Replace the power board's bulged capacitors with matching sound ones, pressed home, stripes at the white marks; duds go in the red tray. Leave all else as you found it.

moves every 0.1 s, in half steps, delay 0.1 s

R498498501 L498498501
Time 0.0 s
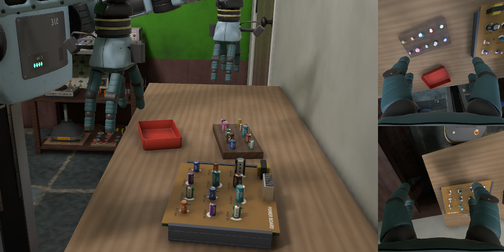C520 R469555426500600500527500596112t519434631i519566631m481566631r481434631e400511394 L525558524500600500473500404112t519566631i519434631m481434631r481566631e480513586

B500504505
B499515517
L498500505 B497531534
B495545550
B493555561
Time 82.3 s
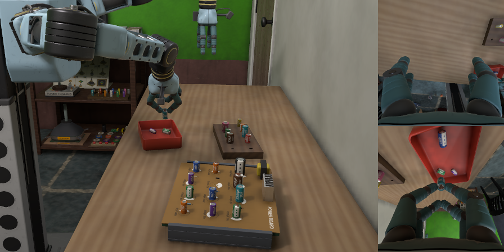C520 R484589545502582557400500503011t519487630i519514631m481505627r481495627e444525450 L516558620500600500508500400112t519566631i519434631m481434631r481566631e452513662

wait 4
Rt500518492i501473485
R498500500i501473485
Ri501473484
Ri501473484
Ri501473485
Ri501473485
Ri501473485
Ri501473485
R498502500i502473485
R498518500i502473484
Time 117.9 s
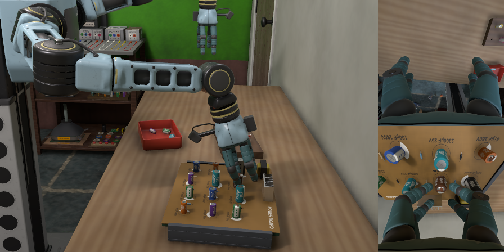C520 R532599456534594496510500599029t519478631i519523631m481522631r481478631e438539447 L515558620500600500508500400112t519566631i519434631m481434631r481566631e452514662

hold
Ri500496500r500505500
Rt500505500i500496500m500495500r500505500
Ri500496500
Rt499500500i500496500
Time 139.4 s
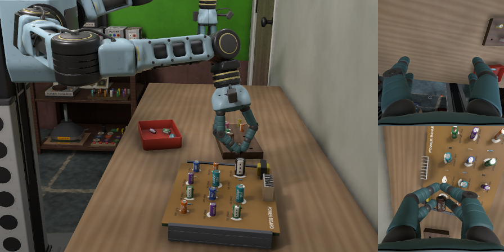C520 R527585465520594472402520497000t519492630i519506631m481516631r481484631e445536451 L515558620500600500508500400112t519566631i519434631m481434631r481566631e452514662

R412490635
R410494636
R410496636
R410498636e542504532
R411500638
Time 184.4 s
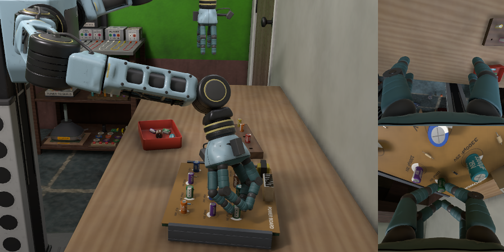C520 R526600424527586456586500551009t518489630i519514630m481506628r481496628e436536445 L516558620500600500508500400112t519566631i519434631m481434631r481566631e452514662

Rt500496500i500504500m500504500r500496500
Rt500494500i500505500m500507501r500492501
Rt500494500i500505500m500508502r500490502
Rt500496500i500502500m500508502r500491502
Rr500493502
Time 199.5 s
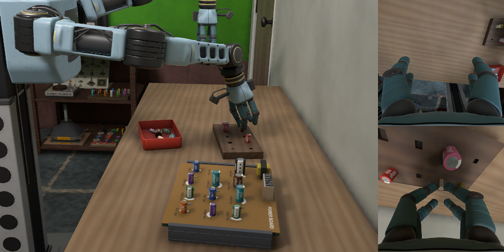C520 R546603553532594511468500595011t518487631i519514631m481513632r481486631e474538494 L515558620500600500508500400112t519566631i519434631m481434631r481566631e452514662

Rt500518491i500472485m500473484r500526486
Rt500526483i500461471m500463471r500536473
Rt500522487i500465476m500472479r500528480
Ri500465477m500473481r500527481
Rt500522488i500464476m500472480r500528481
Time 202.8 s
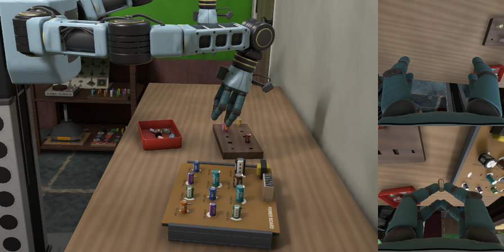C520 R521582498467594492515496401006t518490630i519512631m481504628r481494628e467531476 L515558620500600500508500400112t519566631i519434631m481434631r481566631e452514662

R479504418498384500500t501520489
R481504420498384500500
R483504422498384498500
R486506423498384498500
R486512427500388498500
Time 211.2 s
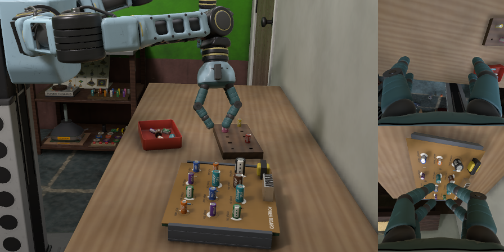C520 R517574470505593465600495503020t518482631i519518631m481518631r481482631e447526452 L515558620500600500508500400112t519566631i519434631m481434631r481566631e452514662

hold
hold
hold
hold
hold
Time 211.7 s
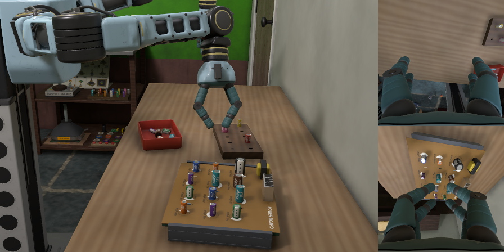C520 R517574470505593464600496503020t518482631i519518631m481518631r481482631e447526452 L515558620500600500508500400112t519566631i519434631m481434631r481566631e452514662

hold
hold
hold
hold
hold
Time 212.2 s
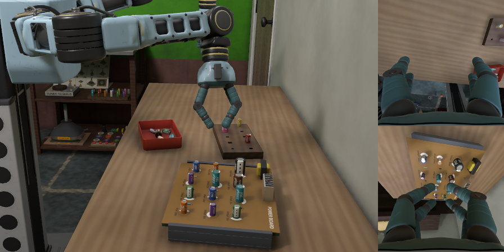C520 R517574470505593464600496503020t518482631i519518631m481518631r481482631e447526452 L515558620500600500508500400112t519566631i519434631m481434631r481566631e452514662

done
